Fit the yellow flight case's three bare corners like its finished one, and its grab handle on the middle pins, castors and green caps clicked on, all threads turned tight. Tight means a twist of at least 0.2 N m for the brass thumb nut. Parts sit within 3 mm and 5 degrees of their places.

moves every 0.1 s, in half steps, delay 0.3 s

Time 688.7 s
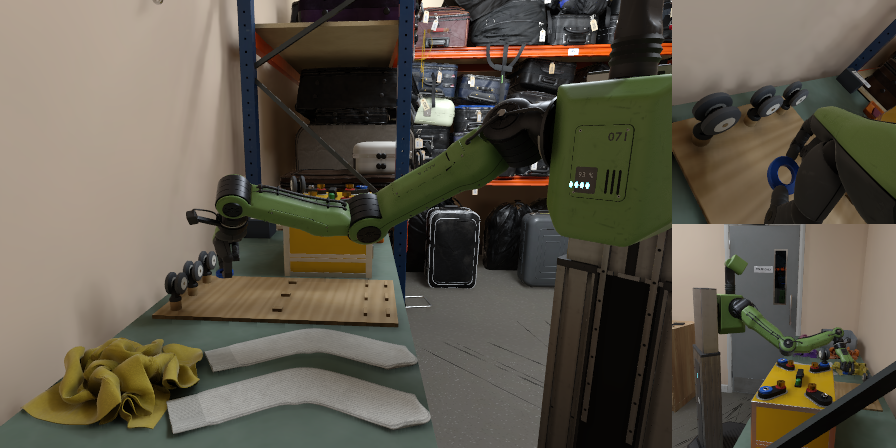C512 R435577478500600500463500593020t517522607i517570607m506544563r490543556e515544473

R488416569496502499500
R496418572496502499500
R503420577494500499500
R509424578492500499500
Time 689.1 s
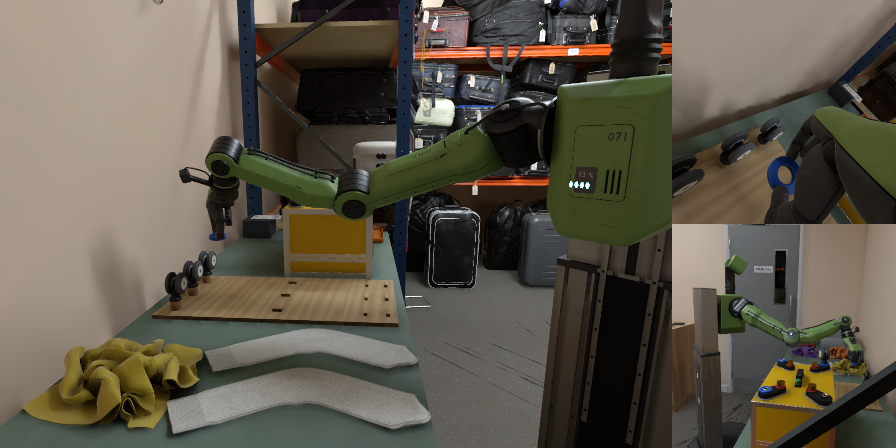C512 R429558491500600498464502593020t517522607i517570607m506544563r490543556e509531475

R515432577490500499500
R522442572490502499500
R519460553492500499500
R514476532494500499500
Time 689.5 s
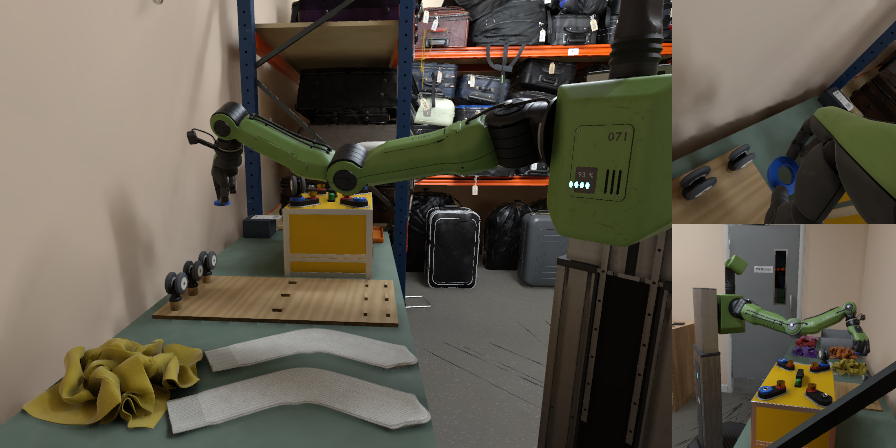C512 R430541508501600493464507593020t517522607i517570607m506544563r490543556e507517481

R506490513
hold
hold
hold
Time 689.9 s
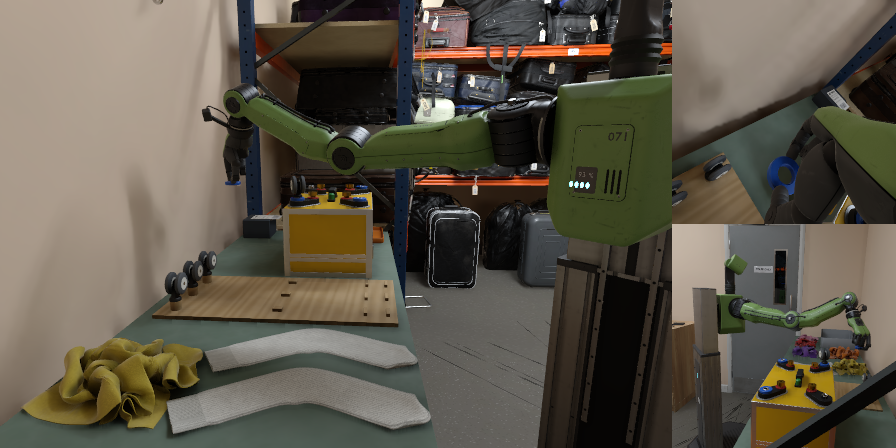C512 R434531519502599486465514593020t517522607i517570607m506544563r490543556e508508486

hold
B500500505
B500500515
B500500527
R499498496 B500500537
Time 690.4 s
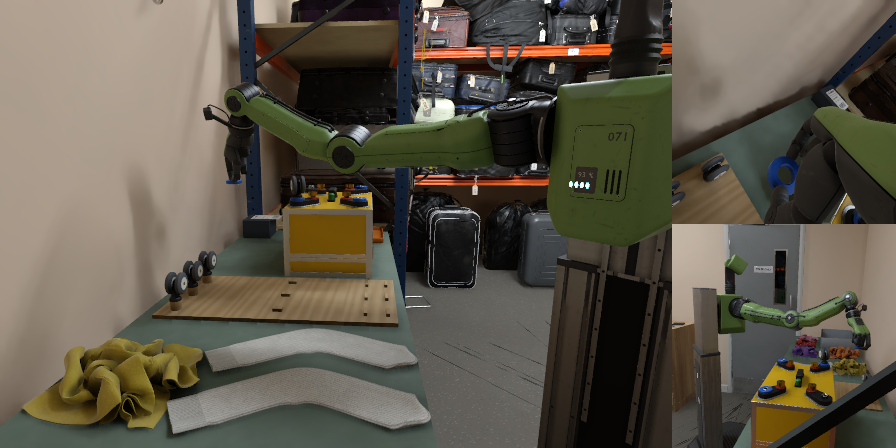C512 R434531520502599486465514593020t517522607i517570607m506544563r490543556e508508486

R499498494 B500500546
R499500496 B500500554
B500500562
R501500496 B500500568
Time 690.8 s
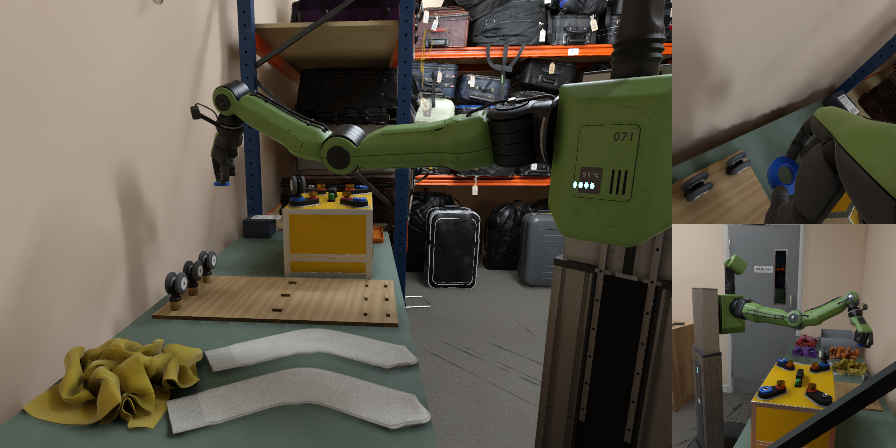C512 R427531506503599486458514590020t517522607i517570607m506544563r490543556e504508477

R501498496 B500500573
B500500576
B500500578
R500498500500500500500 B500500579
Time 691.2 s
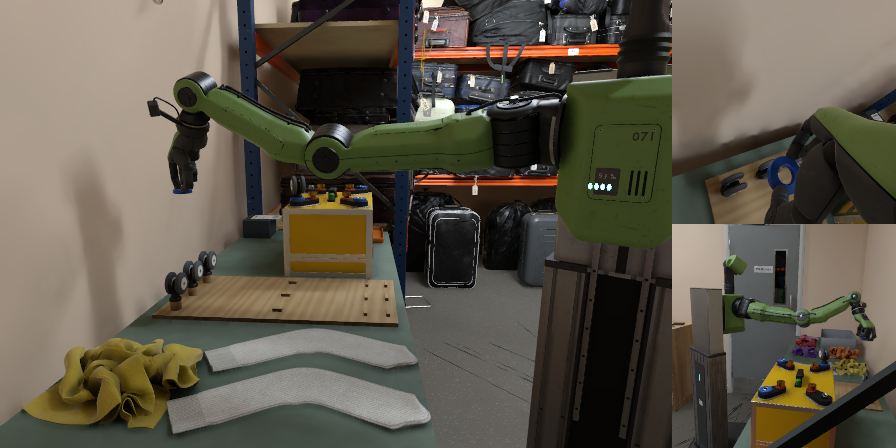C512 R415531468505599487443514581020t517522607i517570607m506544563r490543556e496508455

B500500578
B500500576
B500500573
B500500567
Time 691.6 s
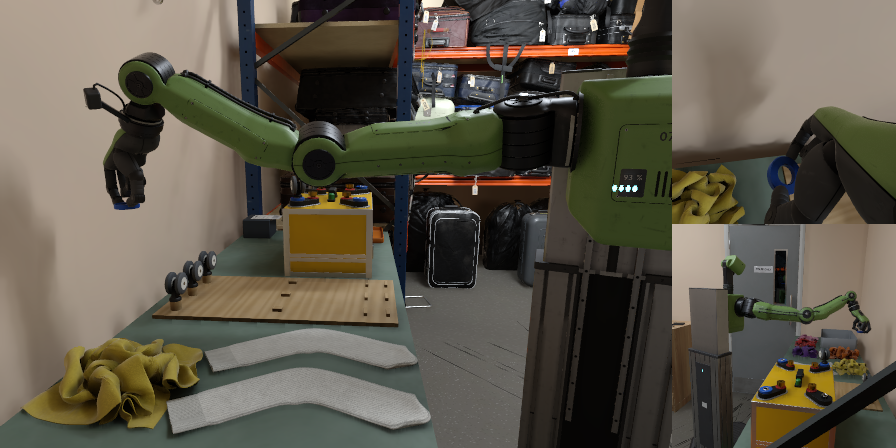C512 R411531419508599489425513565020t517522607i517570607m506544563r490543556e492509424

B500500559
R500500502 B500500551
B500500544
B500500534
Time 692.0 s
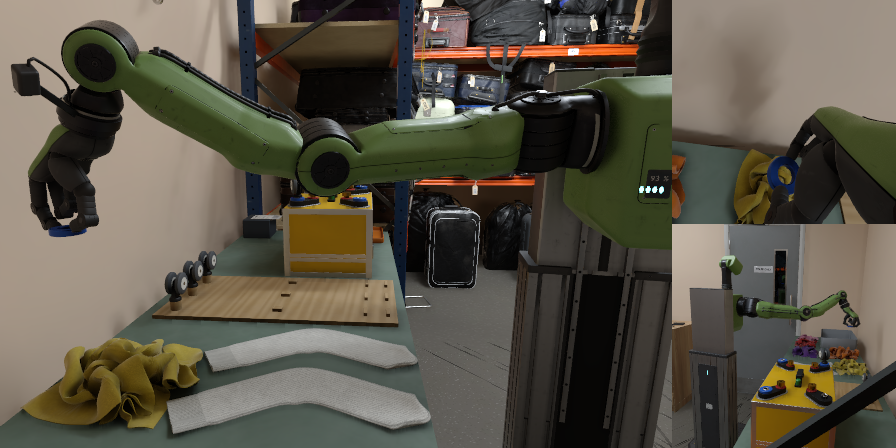C512 R417531372510599491413513547020t517522607i517570607m506544563r490543556e495509395

R500498502 B500500524
R499498504 B500500513
R497498506 B497500504
B486500499
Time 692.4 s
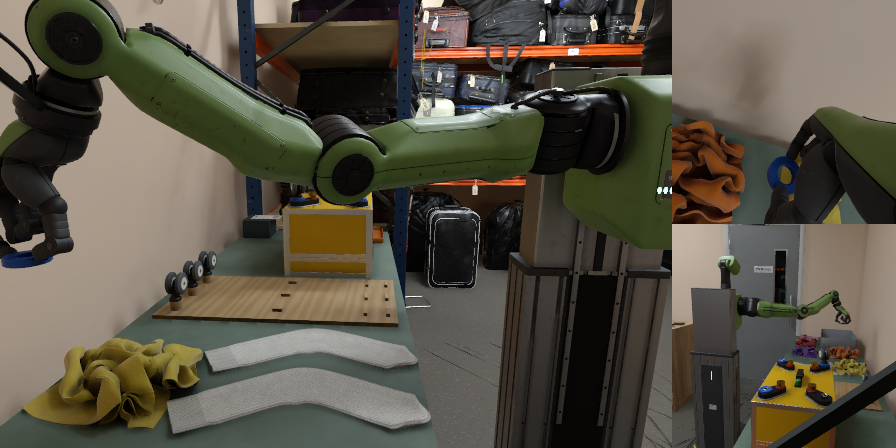C512 R426531344511599492407513535020t517522607i517570607m506544563r490543556e500509378

B470500499
B456500500
B448500500
B446500500
